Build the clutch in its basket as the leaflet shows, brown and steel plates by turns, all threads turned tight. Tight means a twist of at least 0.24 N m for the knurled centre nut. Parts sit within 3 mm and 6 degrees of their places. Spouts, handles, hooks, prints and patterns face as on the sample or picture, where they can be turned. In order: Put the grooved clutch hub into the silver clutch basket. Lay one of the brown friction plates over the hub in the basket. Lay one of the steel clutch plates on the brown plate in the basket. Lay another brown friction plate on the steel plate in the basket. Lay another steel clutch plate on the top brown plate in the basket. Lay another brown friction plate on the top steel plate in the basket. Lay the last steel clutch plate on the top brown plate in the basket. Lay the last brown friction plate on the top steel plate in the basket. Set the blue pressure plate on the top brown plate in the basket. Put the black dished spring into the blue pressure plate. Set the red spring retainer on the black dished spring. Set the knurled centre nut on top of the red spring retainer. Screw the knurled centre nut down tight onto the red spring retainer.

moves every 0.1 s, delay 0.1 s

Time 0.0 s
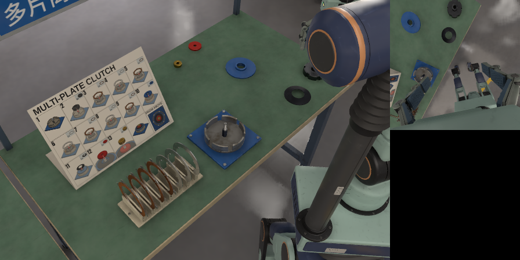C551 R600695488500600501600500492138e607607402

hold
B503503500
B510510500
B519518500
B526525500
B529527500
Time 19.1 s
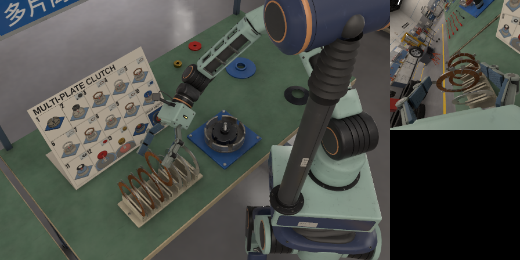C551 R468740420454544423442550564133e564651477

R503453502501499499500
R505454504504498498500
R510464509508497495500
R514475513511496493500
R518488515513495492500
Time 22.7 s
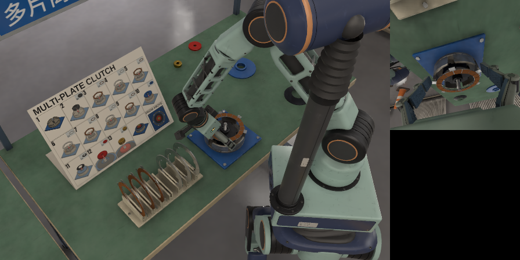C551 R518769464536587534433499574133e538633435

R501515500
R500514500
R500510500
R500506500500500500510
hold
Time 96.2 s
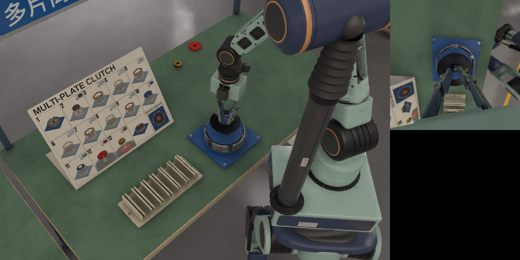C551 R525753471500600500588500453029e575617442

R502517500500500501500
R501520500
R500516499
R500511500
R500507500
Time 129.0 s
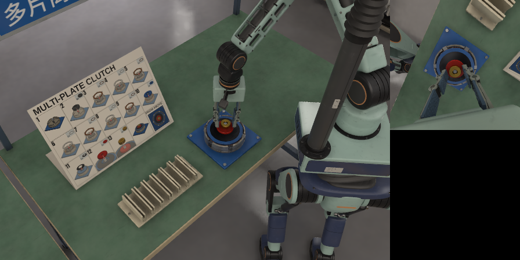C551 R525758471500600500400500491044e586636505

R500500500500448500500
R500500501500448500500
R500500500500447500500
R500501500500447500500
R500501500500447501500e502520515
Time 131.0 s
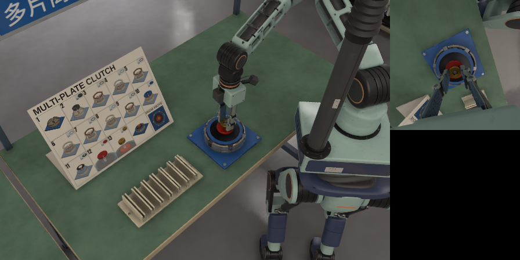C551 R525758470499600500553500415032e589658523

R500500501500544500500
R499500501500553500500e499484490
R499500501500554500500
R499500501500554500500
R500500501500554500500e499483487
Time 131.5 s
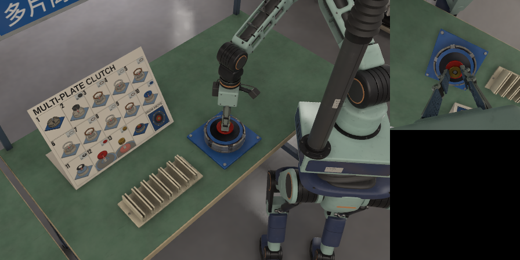C551 R525758470499600500476500403032e588651519

R500501501500555500500
R500501501500555500500
R500501502500554500500e498483485
R500501502500554500500
R500501502500554500500
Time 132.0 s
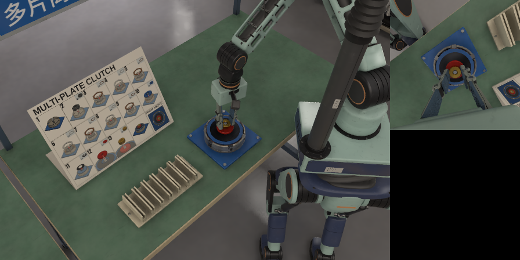C551 R525758470499600500406499467032e587641511

R500501501500554500500
R500501501500554500500e497485481
R500501501500554499500
R500501501500554499500
R500501501501554499500
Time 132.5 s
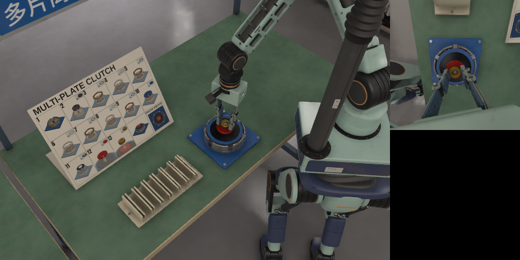C551 R525758470499600500421499561032e586633502

R501501501500554499500
R501501501500553499500e497490481
R501501501500553499500
R501501501500553499500
R501501501500554500500
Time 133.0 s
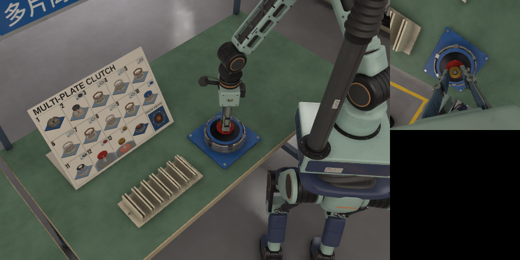C551 R525758470499600500508500600032e584626490

R501501501500553500500
R501501501500553499500
R501501501500553499500e495495485
R501502501500554500500
R501502501500553500500
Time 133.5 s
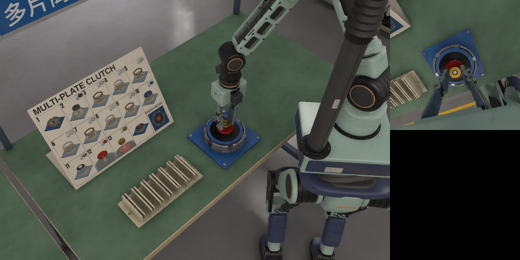C551 R525758470499600500588501548032e582622480

R500502501500553499500
R500502501500553499500
R500502501501553499500
R500502501501553499500
R500502501500553499500e496499487
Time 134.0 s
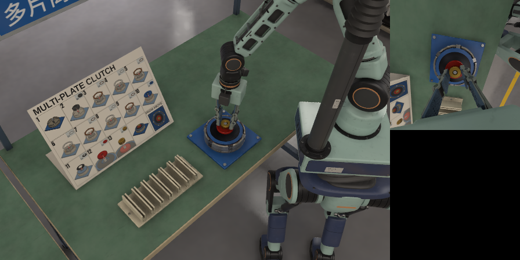C551 R525758470499600500588501453032e580619470

R500502501500554499500
R500502501500554499500
R500502501500550499512e494500479
R500502501500532500500
hold
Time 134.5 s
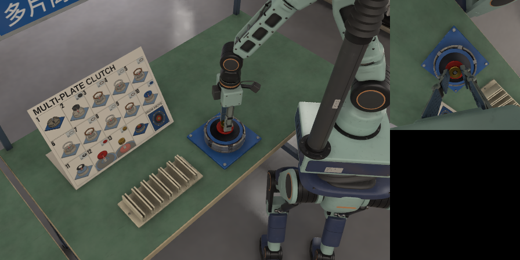C551 R525758471499600500514500401037e578618462

hold
hold
hold
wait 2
R499500499
hold
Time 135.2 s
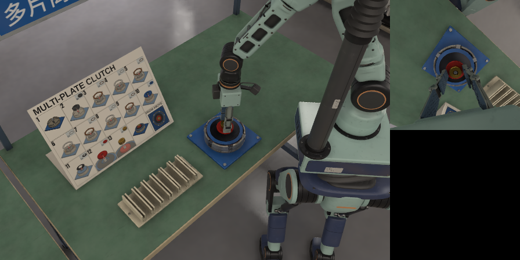C551 R525758471499600500510500401045e578619460

hold
hold
R500500500500479500500e499500498
R500500500500457500500
R500500500500448500500
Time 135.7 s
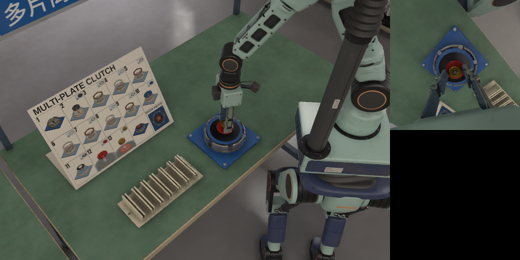C551 R525758470499600500531500405045e578619460

R500500501500448500500
R500500500500447500500
R500500500500448500500
R501500500500447500500
R500500500500448500500
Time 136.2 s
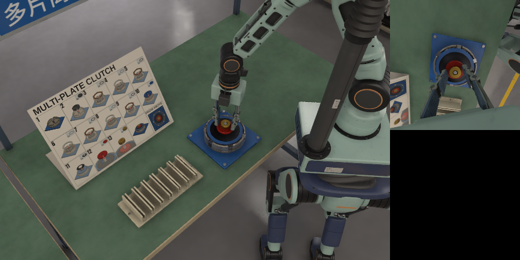C551 R524758471499600500596501473045e579619466

R500500500500448500500
R500500500500448500500
R500500500500448500500
R500500500499448500500
R500500500499448500500e504505520
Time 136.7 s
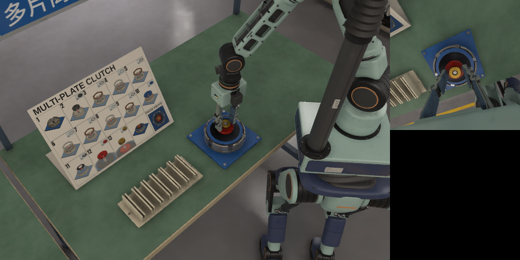C551 R525758470499600501576500565045e580620474

R500500500500447500500
R500500500500448500500
R500500500500448500500
R500500500500448500500
R501500500500448500500
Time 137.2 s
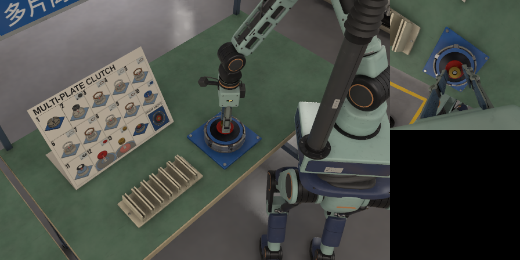C551 R524758471499600500489499599045e582623483

R500500500500448500500e504510523
R500500500500448500500
R500500500500447500500
R500500500500447500500
R500500500500448500500
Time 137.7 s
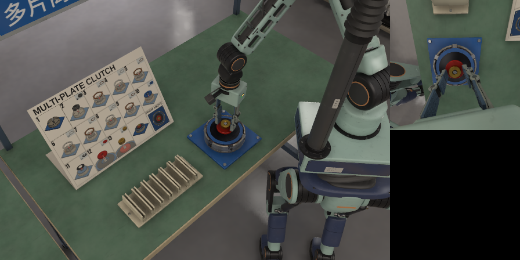C551 R525758470499600501411499545045e584628494

R500500500500449500500
R500500499500448500500
R500501500500447500500
R500501500500447500500e503519522
R500500500500447500500
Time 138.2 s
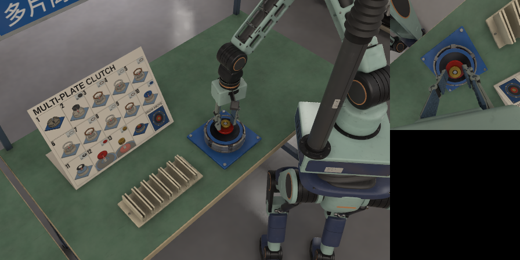C551 R525758470499600501412500452045e586635505

R500500500500448500500
R500500500500448500500
R500500500500448500500
R500500500500448500500e502524519
R500500500500448500500
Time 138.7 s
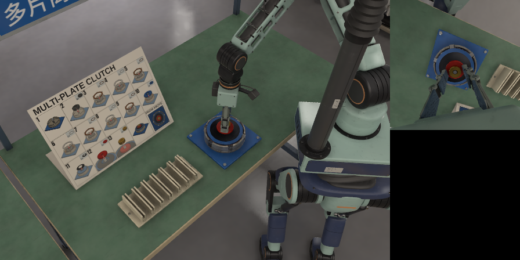C551 R525758470499600501491501400045e587645514

R499500500500451500500e502521515
R500500500500469500500
R500500500500489500500
R500500500
R500500500500500500475
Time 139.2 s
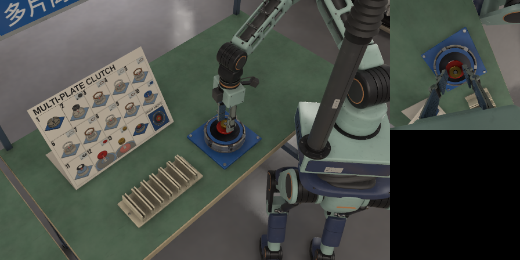C551 R525758470499600500546501411045e588654521

hold
hold
hold
hold
hold
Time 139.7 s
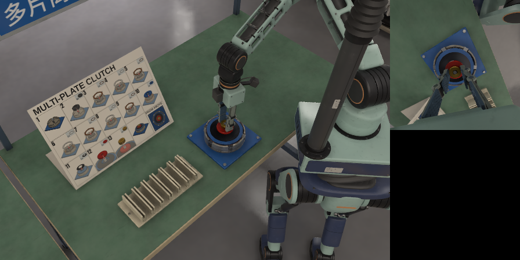C551 R525758470499600500546500411033e588654521

hold
hold
R500500500500523500500
R500500500500545500500
R500500500500553500500e498483488
R500500500500553500500
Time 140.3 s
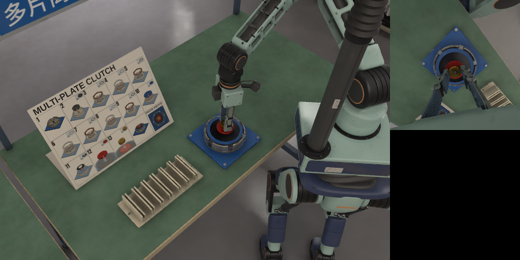C551 R525758470499600500515500401033e588650518

R500501500500553500500
R500501500500553500500
R500501500500553500500e498485486
R500501500500554500500
R500501500500553500500
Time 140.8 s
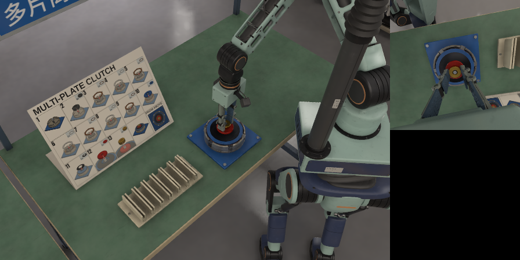C551 R525758470499600501426500433033e587641511

R500501500500553500500
R500501501500553500500
R500501500500554500500
R500501500500553500500e497488482
R500501500500553500500
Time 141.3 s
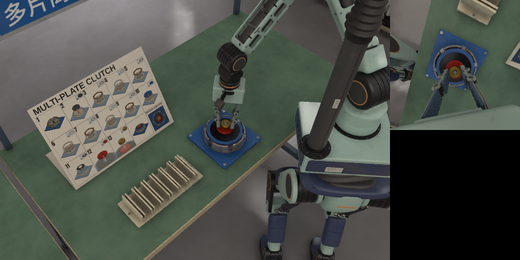C551 R525758470499600500403499526033e585632500

R500501500500553500500
R500501500500553500500
R500501500500553499500
R500501500500553499500
R500501500500553500500
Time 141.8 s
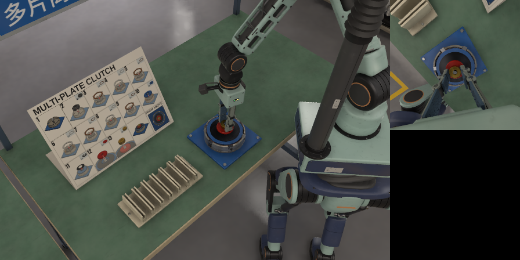C551 R525758470499600500469499595033e584626489

R500501500500553500500
R500501500500553500500
R500502500500553500500
R500502500500552500500e496497487
R500502500500553500500
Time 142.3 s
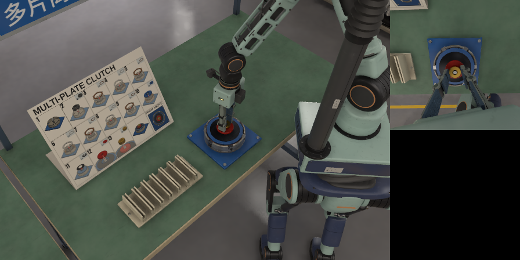C551 R525758470499600500562500578033e581621478

R500502500500553500500
R500502500500553500500
R500502500500553500500
R500502500500552500500
R500502500500553500500
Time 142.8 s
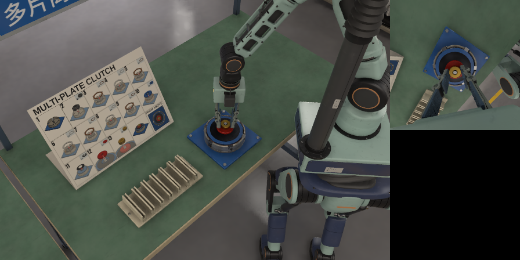C551 R525758470499600500600501491033e580619470

R500502500500553499500
R500502500500553499500
R500502500500553499500
R500502500500553500500
R500502500500550499512e494501481
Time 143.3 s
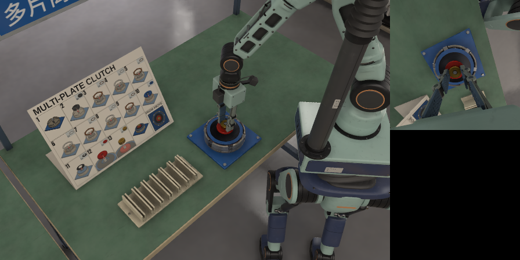C551 R525758470499600500547501412033e578619462

R500502500500531499500
R499502500500511500500
R500500501
hold
hold
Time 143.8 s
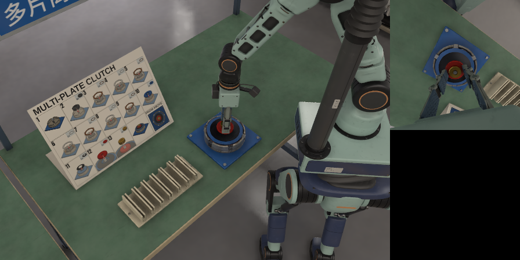C551 R525759470499600500500500400045e576619457

hold
R500500500500477500500e499500497
R500500500500454500500
R500500499500445500500
R500500500500444500500
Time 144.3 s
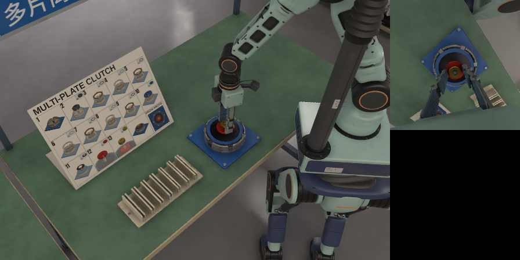C551 R525759470499600500542500409045e577619457

R500500500500444500500
R500500500500445500500
R500500500500445500500
R500500500500444500500
R500500500500444500500
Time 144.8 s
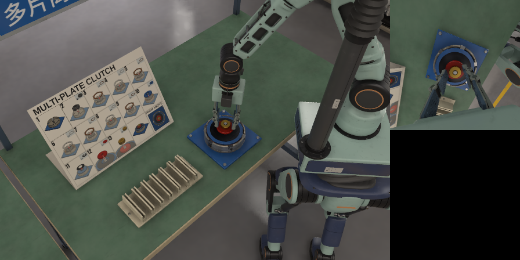C551 R525759470499600501600501491045e578619465

R501500500499445500500
R501500500499446500500
R500500500500445500500
R500500500500445500500
R500500500500445500500
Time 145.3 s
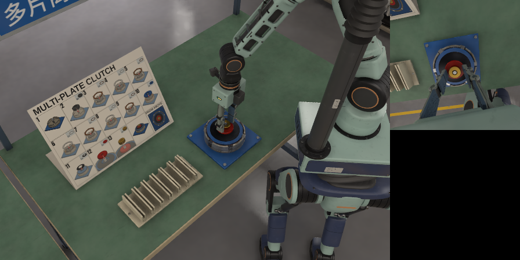C551 R525759470499600501558500581045e580620473

R500501500500445500500
R500501500500445500500
R500500500500445500500e504508523
R500500500500444500500
R500500500500444500500
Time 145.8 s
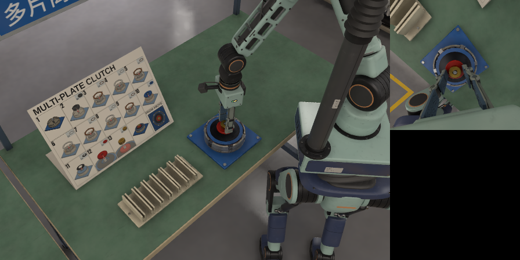C551 R525759470499600501460499592045e582623483

R500500500500444500500
R500500500500445500500
R500500500500445500500
R500500500500445500500
R500500500500445500500
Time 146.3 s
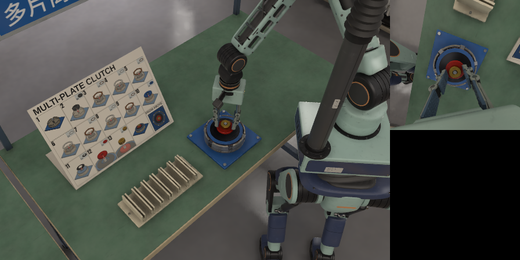C551 R525759470499600501401499512045e584628494

R500500500500445500500
R500500500500446500500
R500500500500445500500
R500500500500445500500
R500500500500445500500e503520521
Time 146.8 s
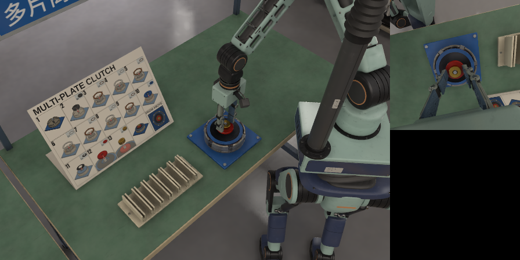C551 R525759470499600501438500422045e586636506

R500500500500444500500
R500500500500444500500e503526523
R500500500500448500500
R500501501500468500500
R500500500500488500500
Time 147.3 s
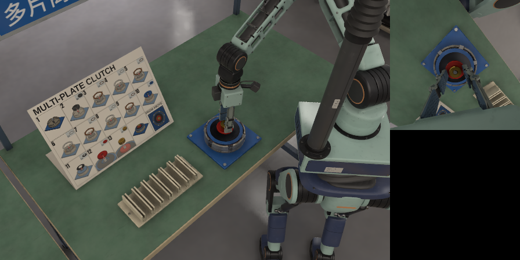C551 R525759471499600500530500405045e588648517

hold
R500500500500501500475
hold
R500500500500500500500
hold
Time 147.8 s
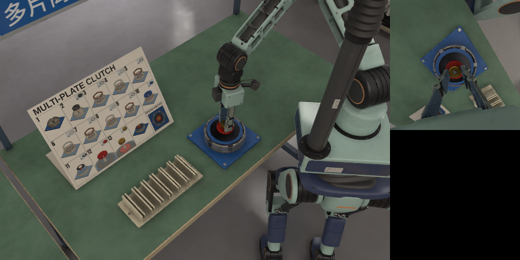C551 R525759470499600500534500406033e588649517

hold
hold
hold
hold
R500500500500522500500
R500500500500543500500e498487490
